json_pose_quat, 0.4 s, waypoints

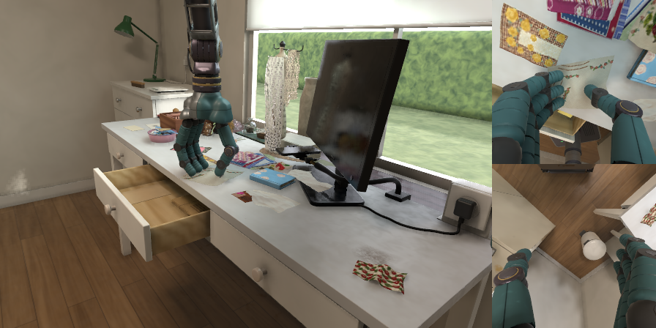R 750 64 984, 0 0 -100, 0 100 0, 202, tips 0 -119 232, 37 116 235, 0 116 235, -37 116 235. L 250 839 779, 1 -1 -100, 96 -28 1, 47, tips 0 39 232, 37 -36 234, 0 -36 234, -37 -37 234. Camera 505 -129 1145, -13 93 -34, 99 15 3
{"right": {"position": [0.750, 0.064, 0.984], "rotation": [0.001, 0.000, -1.000, 0.000], "gripper": 0.202, "thumb": [0.000, -0.119, 0.232], "index": [0.037, 0.116, 0.235], "middle": [0.000, 0.116, 0.235], "ring": [-0.037, 0.116, 0.235]}, "left": {"position": [0.250, 0.839, 0.779], "rotation": [0.005, 0.801, 0.599, 0.001], "gripper": 0.047, "thumb": [0.000, 0.039, 0.232], "index": [0.037, -0.036, 0.234], "middle": [0.000, -0.036, 0.234], "ring": [-0.037, -0.037, 0.234]}}

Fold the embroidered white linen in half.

{"right": {"position": [0.750, 0.066, 0.984]}, "left": {"position": [0.250, 0.839, 0.772], "rotation": [0.004, 0.800, 0.600, -0.001], "gripper": 0.042, "thumb": [0.000, 0.035, 0.232], "index": [0.037, -0.033, 0.235], "middle": [0.000, -0.033, 0.235], "ring": [-0.037, -0.034, 0.235]}}
